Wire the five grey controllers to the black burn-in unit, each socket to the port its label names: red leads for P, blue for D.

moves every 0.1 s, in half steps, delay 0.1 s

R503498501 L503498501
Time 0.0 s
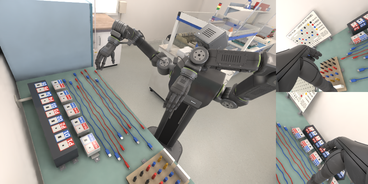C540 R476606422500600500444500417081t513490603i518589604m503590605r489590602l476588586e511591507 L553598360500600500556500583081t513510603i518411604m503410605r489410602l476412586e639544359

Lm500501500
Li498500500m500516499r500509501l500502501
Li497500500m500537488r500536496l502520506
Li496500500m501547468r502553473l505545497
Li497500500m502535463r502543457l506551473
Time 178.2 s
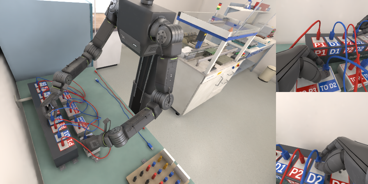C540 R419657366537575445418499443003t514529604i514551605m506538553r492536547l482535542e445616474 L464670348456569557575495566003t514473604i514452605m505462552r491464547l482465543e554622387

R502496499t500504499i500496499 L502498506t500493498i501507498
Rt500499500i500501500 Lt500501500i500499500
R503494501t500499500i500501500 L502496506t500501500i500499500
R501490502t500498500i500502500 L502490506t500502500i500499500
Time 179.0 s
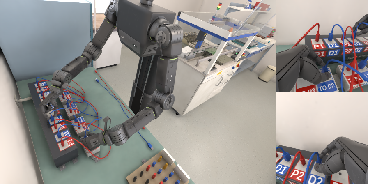C540 R420654365537575446418499443010t513524604i514556606m506538553r492536547l482536543e445616474 L464667348456570557575494566013t514479605i513445606m505462553r491465549l481465544e556622387

Ri499501500m500498506r500497504l501498505 L501484502i500499500m500501507r500501503
R499494503t499498500m500499506r500499505l500499503 Lr500502504l501502504
R499496503m500500504l500499504 Li500501500m500499503
Rr500500503l501499503 Lm500500502
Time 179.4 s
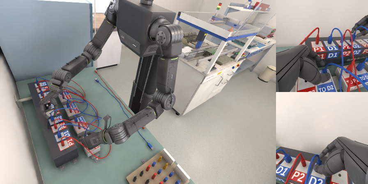C540 R420653365537575446418499443011t513523604i513556606m506536560r492534552l482534547e445616474 L464665348456570557575494566012t513478604i513443606m505463560r491466553l482467548e557622387

Rt500503500i500496500m499500502r500500503l501499503 Lt500497500i500503500m500500503r500500502l500500502
Rt500505500i500494500 Lt499495500i500504500
Ri500494500r500500501 Li500505500
Rt500504500i501494500 Lt499496500i500505500
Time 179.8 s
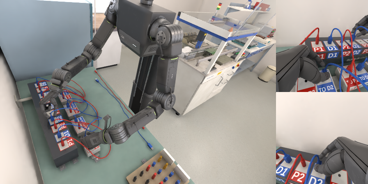C540 R419653365537575446418499443005t513526604i513552606m505536562r492534555l482533550e445616474 L465665348456570557575494566007t513474605i513447605m505463562r491466556l482467550e557622387

Rt500504500i501494500 Lt500496500i500505500
Rt500504500i501494499 Lt500496500i500505500
Rt500504500i501494499 Lt500495500i500505500
Rt500502499 Lt500495500i501506500
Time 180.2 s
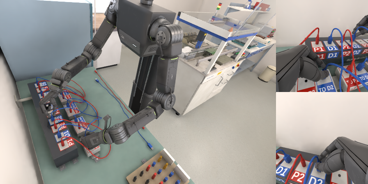C540 R419653365537575446418499443000t513529605i514547606m505536562r492534555l482533550e445616474 L464665348456570557575494565001t512471605i513451606m505463563r491466556l482467550e557622387

Rt501507498i501492497m500500498r500500499l500500499 Lt501496499i501504499
Rt501509497i501490496m501500497r500500497l500500498 Lt501490497i502510497m500500498r500500498l501500499
Rl501500498 Lt501487496i502514495m500500497l501500498
R501502502i502490497m500500497l501500498 L499502503r500500497
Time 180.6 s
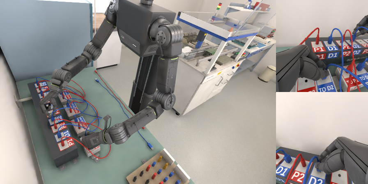C540 R419653365537575446418499443000t513529604i514545605m505536560r492534553l482533549e445616474 L465665348456570557575494566000t513471605i514455606m505463562r491466555l482467550e557622387

R502506503t501509497m500500497r500500498l501500498 L501506504m500500497l501500498
R502512503r500500498l500500498 L501510504r500500498l501500498
R501514502m500500497r500500498l500500498 L501514504
R501518502 L499516503t501484495m500500497r500500498l500500498
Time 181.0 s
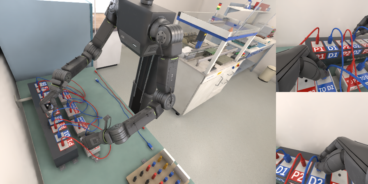C540 R420654365537575445418499443000t514529604i515545606m505536556r492534551l483533546e445616474 L465666348456570557575494566000t513472606i514457605m505463558r492466552l483467547e556622387

R501520502t500509497m500500497r500500498l500500498 L499520503
R501522502 L501522504t501483495i502510496r500500498l500500498
R501526502 L501524504m500500498r500500498
R500528500m500501499r500501498l500501499 L501528504
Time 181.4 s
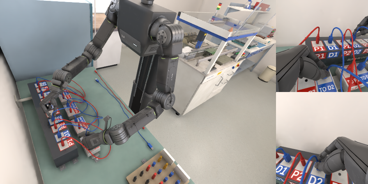C540 R420654365537575445418498443000t514529604i515544606m505536554r492534549l482533544e445616474 L465666348455569557575495566000t514473606i515459605m505463556r492467550l482467545e556622387

R500532500 L499530506
L499530506t499482495m500499498r500499499l500499499
hold
hold
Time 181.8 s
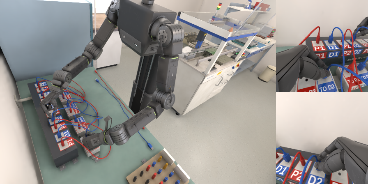C540 R419655366536574444418497443000t514529604i515544606m505537553r492535548l482534544e445616474 L465666348455569556575496566000t515472606i516458605m505462553r492466549l482467544e555622386

Rm500501500r499501499l500501499
Li500511496r500499499l500499499
hold
hold
